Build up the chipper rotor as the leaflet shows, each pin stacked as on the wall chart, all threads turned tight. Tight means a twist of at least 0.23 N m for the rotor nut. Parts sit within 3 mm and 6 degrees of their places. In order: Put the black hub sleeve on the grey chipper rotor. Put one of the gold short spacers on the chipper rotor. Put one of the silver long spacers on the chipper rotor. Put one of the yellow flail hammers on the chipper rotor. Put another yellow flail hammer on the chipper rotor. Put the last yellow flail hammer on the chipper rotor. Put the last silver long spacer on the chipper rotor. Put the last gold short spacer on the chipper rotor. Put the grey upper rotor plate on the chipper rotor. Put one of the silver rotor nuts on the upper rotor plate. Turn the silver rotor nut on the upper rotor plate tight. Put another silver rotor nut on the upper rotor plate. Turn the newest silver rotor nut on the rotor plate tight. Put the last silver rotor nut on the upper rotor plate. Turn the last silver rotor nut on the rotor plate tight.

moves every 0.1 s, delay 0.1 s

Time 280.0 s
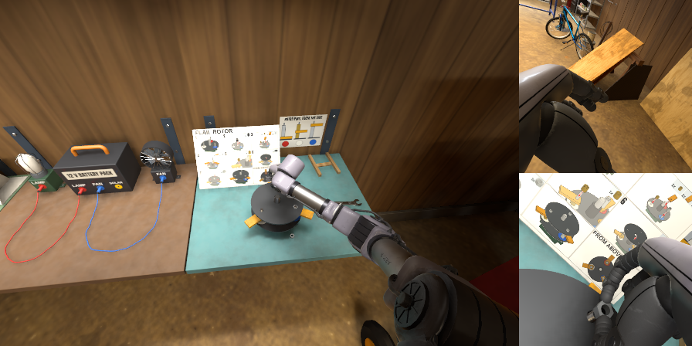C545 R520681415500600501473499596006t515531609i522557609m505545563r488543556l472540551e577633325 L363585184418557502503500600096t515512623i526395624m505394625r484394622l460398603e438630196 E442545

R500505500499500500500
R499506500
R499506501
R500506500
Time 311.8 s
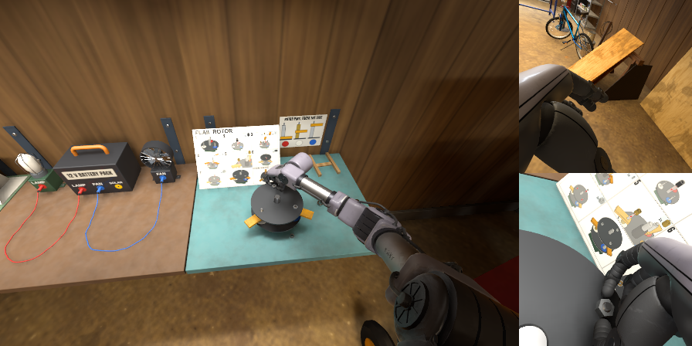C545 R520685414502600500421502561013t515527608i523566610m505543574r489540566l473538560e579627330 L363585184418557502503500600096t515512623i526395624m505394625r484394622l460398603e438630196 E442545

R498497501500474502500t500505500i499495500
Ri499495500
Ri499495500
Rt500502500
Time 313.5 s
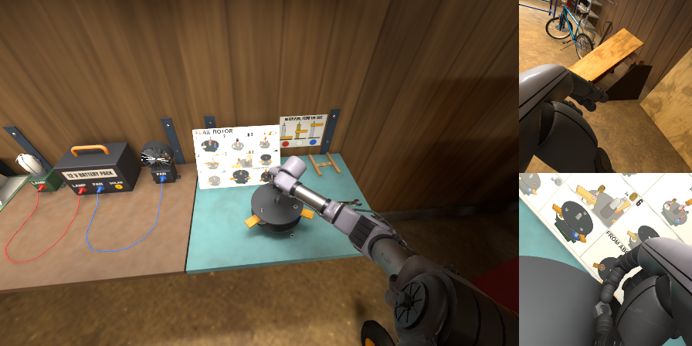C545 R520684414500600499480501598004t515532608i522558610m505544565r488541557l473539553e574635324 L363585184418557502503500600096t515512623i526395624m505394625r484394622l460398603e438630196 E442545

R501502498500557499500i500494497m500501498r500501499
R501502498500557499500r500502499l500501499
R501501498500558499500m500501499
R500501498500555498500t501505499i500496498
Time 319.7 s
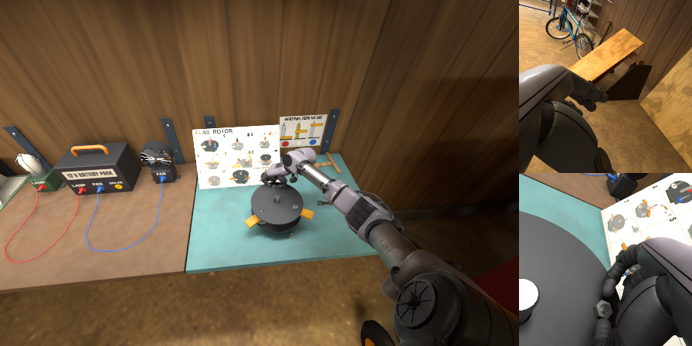C545 R520684414500600500408500539013t515527608i523566609m505543574r489540566l473538559e573623334 L363585184418557502503500600096t515512623i526395624m505394625r484394622l460398603e438630196 E442545

R498501501500490500500
hold
hold
R501500499499500500500t500501500i500499500
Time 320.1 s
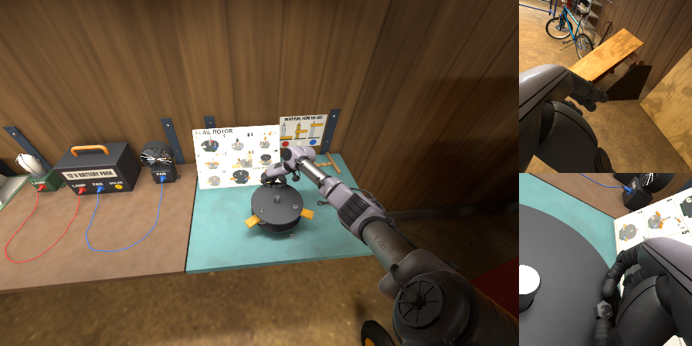C545 R519685414500600500404500528013t515527608i523566609m505543574r489540566l473538559e570623335 L363585184418557502503500600096t515512623i526395624m505394625r484394622l460398603e438630196 E442545

Rt500504500i499495500
hold
Rt500504500i499495500
Ri499495500
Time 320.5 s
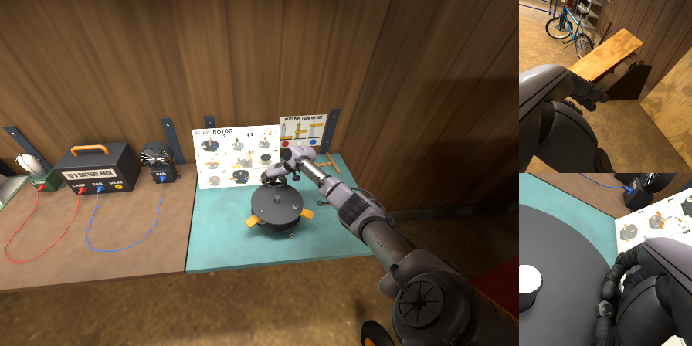C545 R519685414500600499404500527007t515530608i522561609m505543574r489540566l473538559e570622335 L363585184418557503503500600096t515512623i526395624m505394625r484394622l460398603e438630196 E442545

Rt500497500i499495500
Rt501501499i500497498
Rt502510495i500491494m500500497r500501498l500500498
Rt502518492i499486490r500500497
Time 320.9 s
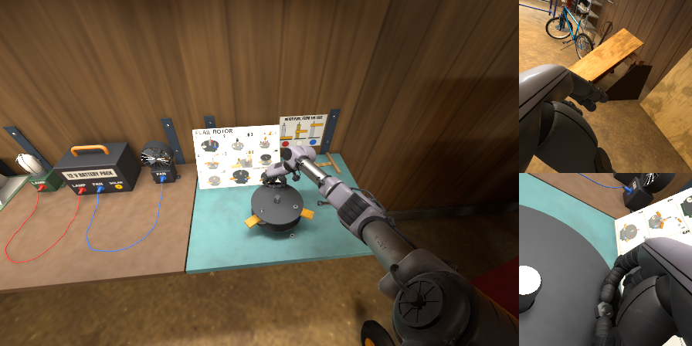C545 R519685414500600499404500528006t515530608i522558609m505543574r489540566l473538559e570622335 L363585184418557502503500600096t515512623i526395624m505394625r484394622l460398603e438630196 E442545

Rt502518492i499484490m500500497r500500497l500500497
Rt503519492i498482489m500500497r500500497
R500500501m500500497r500500497l500500498
Rt504519491m500500497r500500497l500500498
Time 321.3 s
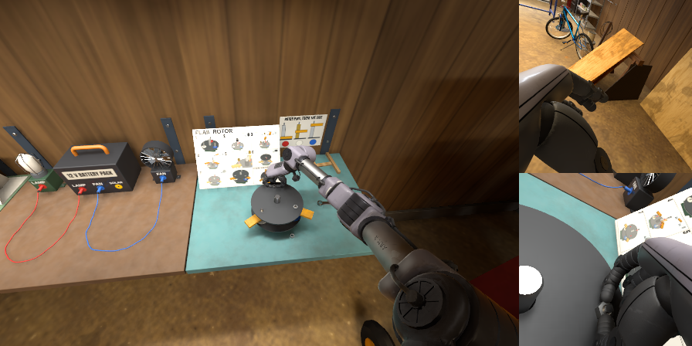C545 R519685414500600499404500528004t514532608i522558609m505543570r489540561l473538556e570622335 L363585184418557502503500600096t515512623i526395624m505394625r484394622l460398603e438630196 E442545

Rm500500497r500501497l500500498
hold
R501501501500501500500m500500497r500501498l500501498
R501501501500507500500
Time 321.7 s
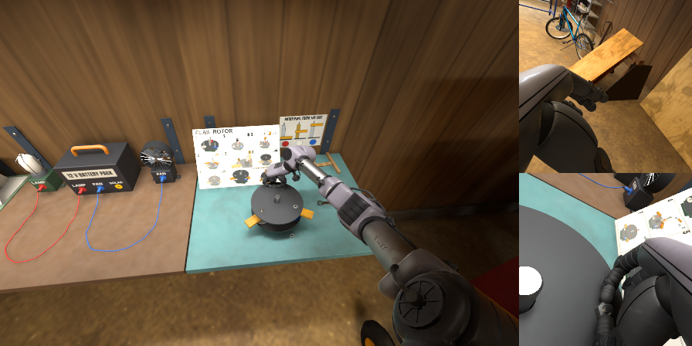C545 R519685414500600499404500528004t514532608i522558610m505543566r488541558l473538554e570622335 L363585184418557502503500600096t515512623i526395624m505394625r484394622l460398603e438630196 E442545

R501501501500514500500
R501501501501517500500m500501498r500501499l500501498
R501501501501518500500
R502501501500518500500
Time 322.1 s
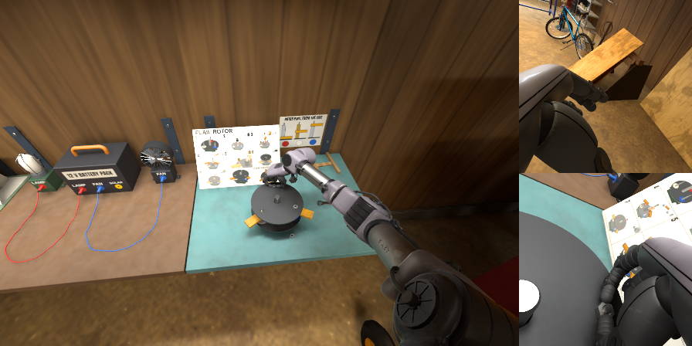C545 R519685414500600500411500546004t514532608i522558610m505544563r488542557l472539551e577625332 L363585184418557503503500600096t515512623i526395624m505394625r484394622l460398603e438630196 E442545

R502501501500518500500
R502501501500517500500
R502501501500517500500
R502501501500518500500
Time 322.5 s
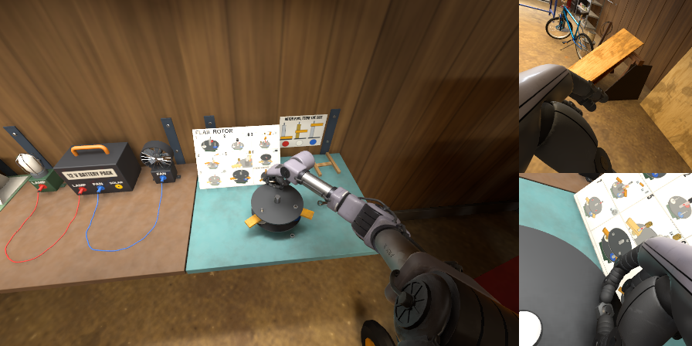C545 R520685414500600500426500567004t514532608i522558610m505544563r488542556l472539551e580628329 L363585184418557503503500600096t515512623i526395624m505394625r484394622l460398603e438630196 E442545

R502501501500518500500
R502501501500518499500
R502501501500518499500
R502501501500518500500
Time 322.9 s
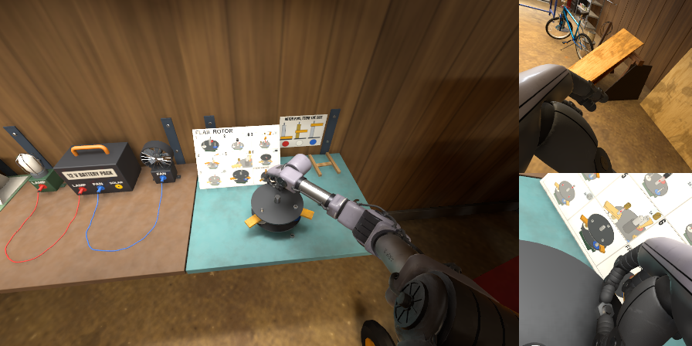C545 R520685414500600500446500584004t514532608i522558610m505544563r488542556l472539551e579631326 L363585184418557502503500600096t515512623i526395624m505394625r484394622l460398603e438630196 E442545

R502501501500517500500
R503501501500518499500
R503501500500518499500
R503501500500518500500
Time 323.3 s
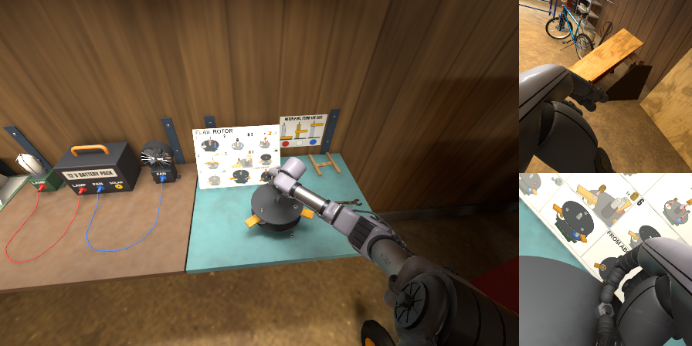C545 R520685414500600500469500595004t514532608i522558610m505544563r488542556l472539551e575635324 L363585184418557502503500600096t515512623i526395624m505394625r484394622l460398603e438630196 E442545

R503501500500518500500
R503501500500517499500
R503501500500517499500
R503501500500518499500t505519490m500501500r500501499l500501500
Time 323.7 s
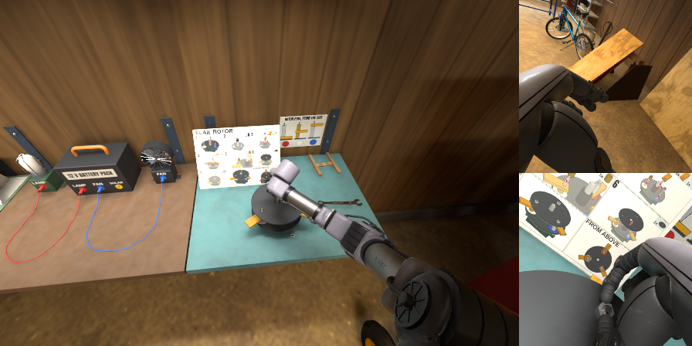C545 R520685414500600500494500600004t514532608i522558610m505544563r488542556l472539551e570638322 L363585184418557502503500600096t515512623i526395624m505394625r484394622l460398603e438630196 E442545

R503501500500518500500
R503501500500518500500
R503501500499518499500
R503501499499518499500
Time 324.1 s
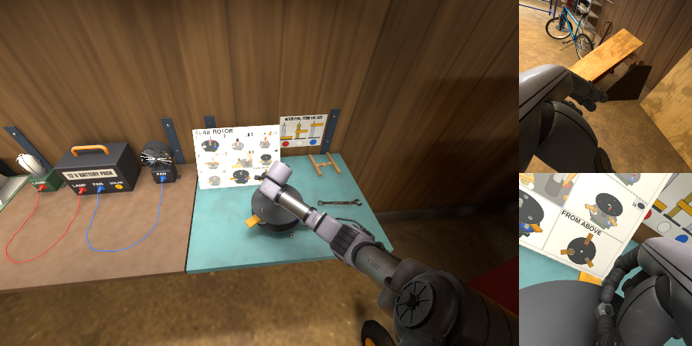C545 R520685414499600500520500598005t514532608i522558610m505545563r488543555l472540551e562639322 L363585184418557502503500600096t515512623i526395624m505394625r484394622l460398603e438630196 E442545

R503501499500518499500
R503501499500518499500
R503501499500518500500
R503501499500518500500
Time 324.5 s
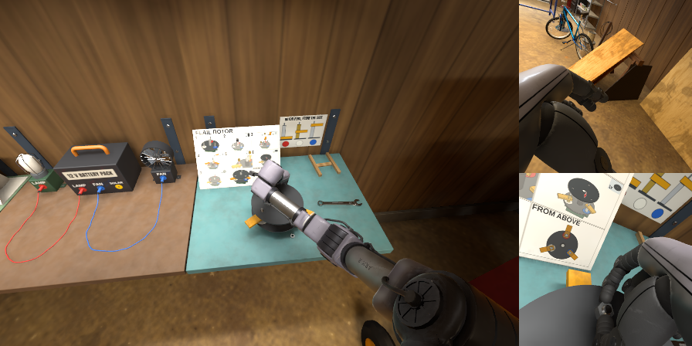C545 R520685414500600500544500590005t514532608i522558610m505545563r488543555l472540551e554639322 L363585184418557502503500600096t515512623i526395624m505394625r484394622l460398603e439630196 E442545

R503501499500518499500
R503501498499518499500
R503501498499518500500
R503501498500518500500
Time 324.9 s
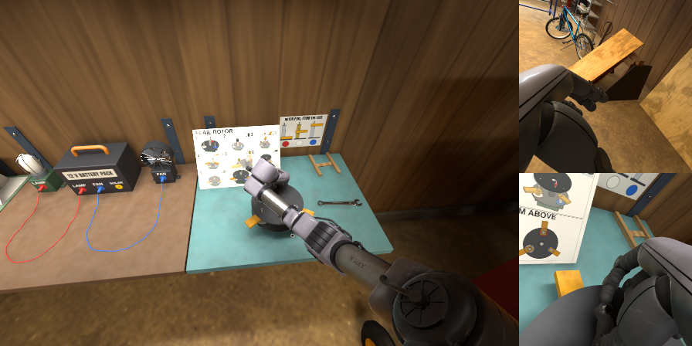C545 R520685414500600500566500575005t514532608i522558610m505545563r488543555l472540551e545636323 L363585184418557502503500600096t515512623i526395624m505394625r484394622l460398603e439630196 E442545

R503501498500518499500
R503501498499518499500
R502501498499518499500
R503501498500518499500
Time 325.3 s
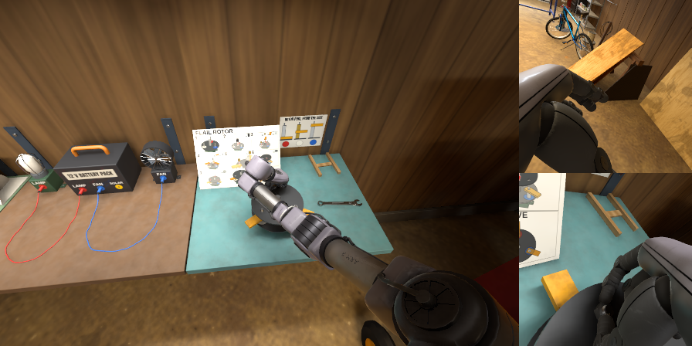C545 R520685413500600500583500556005t513532608i522558610m505545563r488543555l472540551e535630326 L363585184418557502503500600096t515512623i526395624m505394625r484394622l460398603e439630196 E442545

R503501498500517500500t507520489i499482487
R503501498500511500500
hold
hold
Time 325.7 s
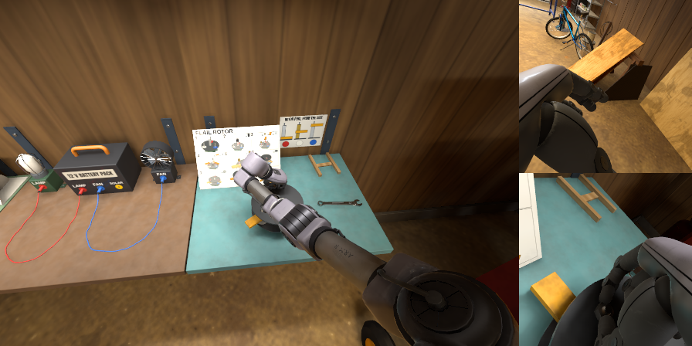C545 R520685413500600500592500540005t512532609i522558610m505545563r488543555l472540551e530625328 L363585184418557502503500600096t515512623i526395624m505394625r484394622l460398603e439630196 E442545

R503501498499506499500
R502501497499510500500
R502501498500511500500
R502501498500510499500
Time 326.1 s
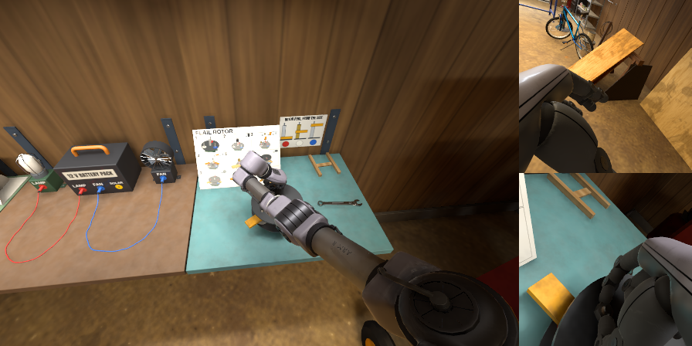C545 R520685413499600500595501532005t512532609i522558610m505545563r488543555l472540551e525619330 L363585184418557503503500600096t515512623i526395624m505394625r484394622l460398603e438630196 E442545

R502501497500508499500e477459511
R502501497499505500500t510520488e488473506
hold
R502501497
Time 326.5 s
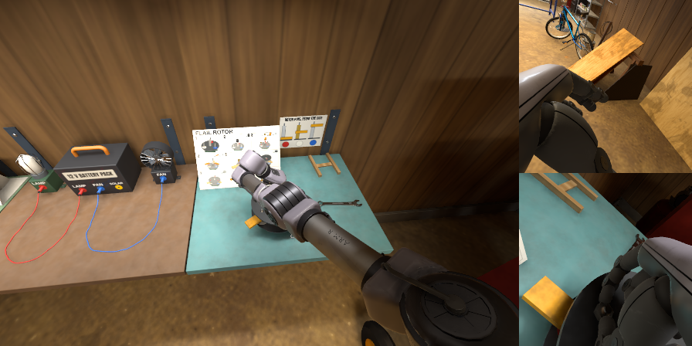C545 R520684413500600500597500524005t512532609i522558610m505545563r488543555l472540551e519608333 L363585184418557503503500600096t515512623i526395624m505394625r484394622l460398603e438630196 E442545

hold
hold
R501501499500500500500
hold
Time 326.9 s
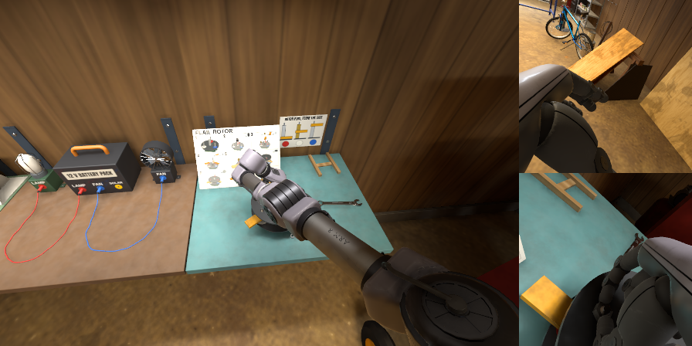C545 R521684413500600500597500524005t513531609i522558610m505545563r488543555l472540551e519608333 L363584184418557503503500600096t515512623i526395624m505394625r484394622l460398603e438629196 E442545

hold
hold
R500500500500500500500
hold
hold
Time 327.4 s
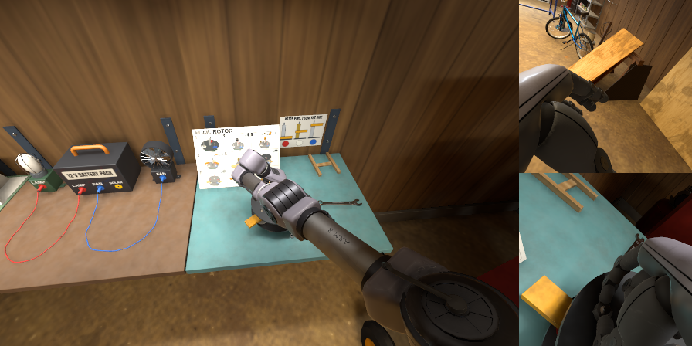C545 R520684413500600500597500525005t513531609i522558610m505545563r488543555l472540551e519608333 L363585184418557502503500600096t515512623i526395624m505394625r484394622l460398603e438629196 E442545

hold
Rt508520489i499482488
Rt504510495i499491495
Rt500499500i500499500
Ri500501500
Rt500499500
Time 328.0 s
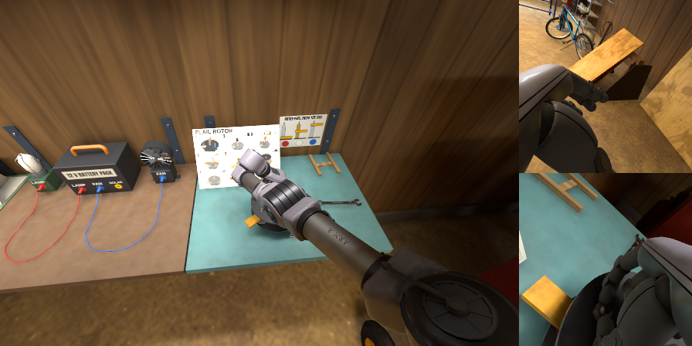C545 R520684413500600500597500524007t513530609i522558610m505545563r488543555l472540551e519608333 L363585184418557502503500600096t515512623i526395624m505394625r484394622l460398603e438629196 E442545

Rt500499500i500502500
Rt500498500i500502500
Rt501494500i501506500m500500501r500499501l500500501
Rt502492501i501509500m500499505r500498505l500499504
Rt502496500m500498507r500497506l500499504
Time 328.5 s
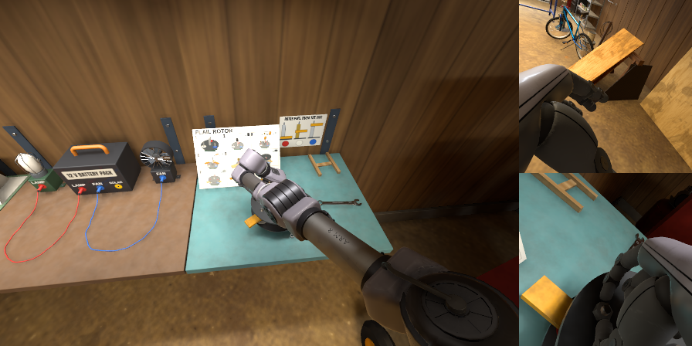C545 R520684413500600500597500524016t514524609i522565610m505545565r488542557l472540552e519608333 L363585184418557502503500600096t515512623i526395624m505394625r484394622l460398603e438629196 E442545

Rt501500499m500498508r500498506l500499505
Ri500501499m500500506r500499505l500499504
Rm500500504r500500504l500499503
Rl500499502
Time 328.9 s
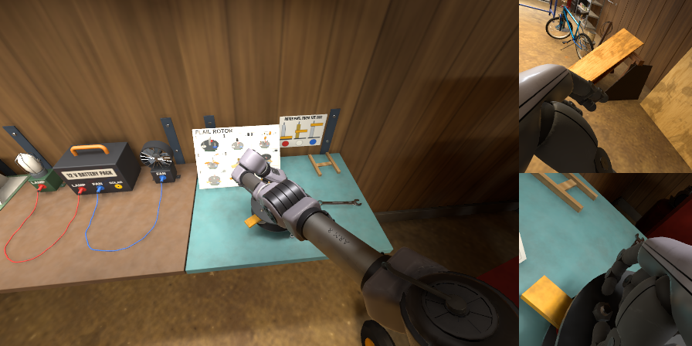C545 R520684413500600500597500524017t515524608i523568609m505544573r489540565l473538558e519608333 L363585184418557502503500600096t515512623i526395624m505394625r484394622l460398603e438629196 E442545

hold
Rr500500501l500499501
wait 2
R501501501500498500500e508516496
R501501501500494500500e521539489
R501501499500491500500
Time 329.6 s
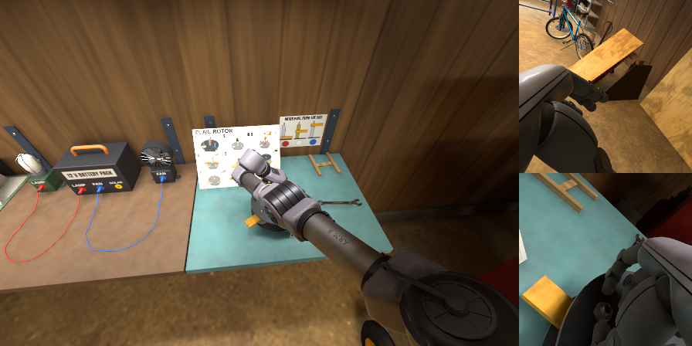C545 R521685414500600500597500526017t515524608i523569609m505543574r489540566l473537559e523616331 L363585184418557503503500600096t515512623i526395624m505394625r484394622l460398603e438629196 E442545

R500501498500489500500
R500500499500488500500
R501501500500488500500
R501501500500489500500
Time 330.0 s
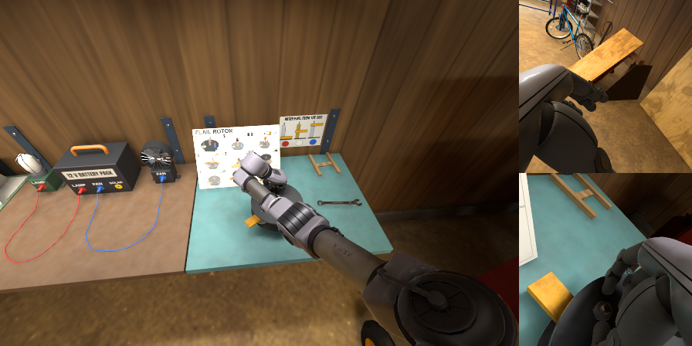C545 R521685413500600500591500542017t515524608i523569609m505543574r489540566l473537559e532627327 L363585184418557503503500600096t515512623i526395624m505394625r484394622l460398603e438629196 E442545

R500500500500489500500
R500500500500489500500
R501501500500487500500
R501501501500472500500
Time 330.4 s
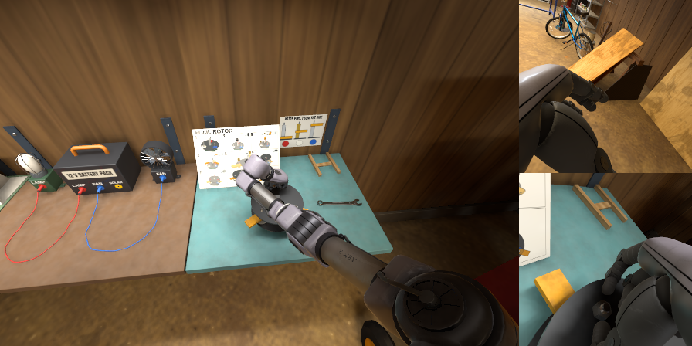C545 R521685413501600500583500556017t515524608i523569609m505543574r489540566l473537559e538633325 L363585184418557503503500600096t515512623i526395624m505394625r484394622l460398603e438629196 E442545

R500501502500456501500
R501501501500448501500
R500500502500445501500
R499500501500445501500t501500501
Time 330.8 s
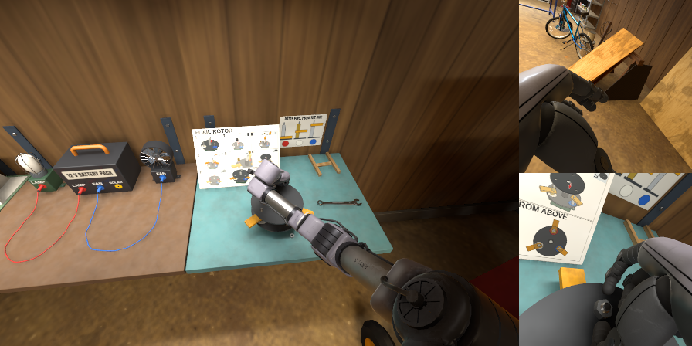C545 R521685414501600500533500594016t515525608i523568609m505543574r489540566l473537559e562639322 L363585184418557503503500600096t515512623i526395624m505394625r484394622l460398603e438629196 E442545

R498500501500444501500
R498500501500447501500i500500501
R499500501499450501500
R499500500499452501500t499500500
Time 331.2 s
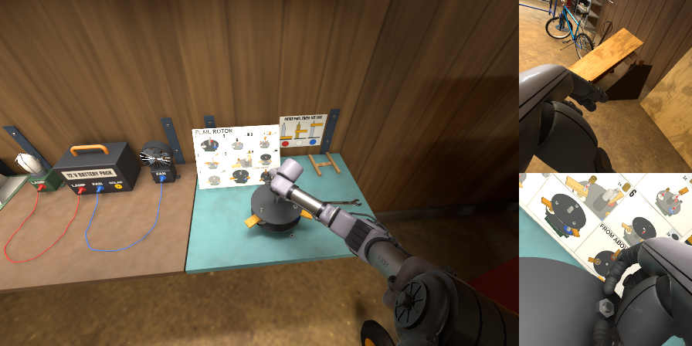C545 R520685414502600500454501589016t516525608i523568609m505543574r489540566l473537559e579631326 L363585184418557503503500600096t515512623i526395624m505394625r484394622l460398603e438629196 E442545

R500501500499455501500
R499500500500461501500
R499500500500477502500
hold
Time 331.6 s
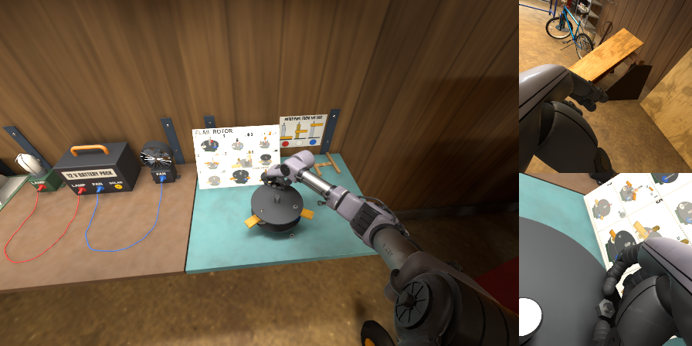C545 R520685414501600501412500547016t515525608i523568610m505543574r489540566l473537559e577625332 L363585184418557502503500600096t515512623i526395624m505394625r484394622l460398603e438629196 E442545

hold
hold
R499500501499500500500
R499499502t500501500i500498500
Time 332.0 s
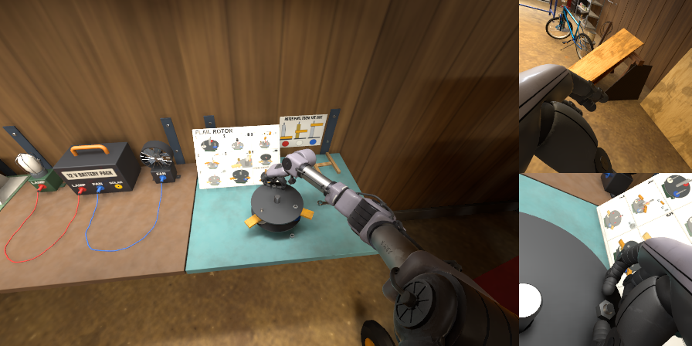C545 R519685414500600500411500545016t515525608i523568610m505543574r489540566l473537559e576625332 L363585184418557502503500600096t515512623i526395624m505394625r484394622l460398603e438629196 E442545

Rt500504500i499495500
hold
Rt500503500i499495500
Rt500502500i499495500
